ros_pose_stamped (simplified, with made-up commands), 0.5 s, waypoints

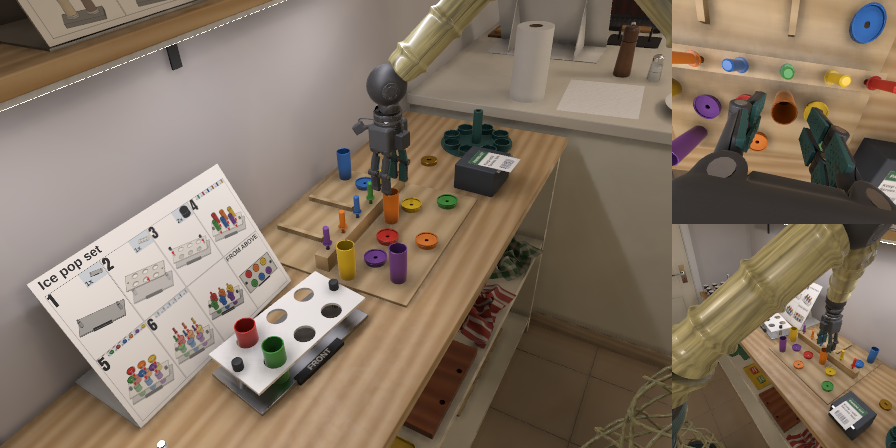R 738 -324 989, 0 0 -100, -39 -92 0, 56. Base. Camera 492 711 1616, 29 -76 -58, -95 -30 -8
pose: {position: {x: 0.7382, y: -0.3239, z: 0.9889}, orientation: {x: 0.979, y: -0.202, z: -0.001, w: 0.001}}
gripper: {position: 0.0560}
base: {forward: 0.0000, left: 0.0000, turn_left: 0.000}

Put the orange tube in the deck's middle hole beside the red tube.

pose: {position: {x: 0.7376, y: -0.3255, z: 0.9359}, orientation: {x: 0.979, y: -0.202, z: -0.001, w: 0.001}}
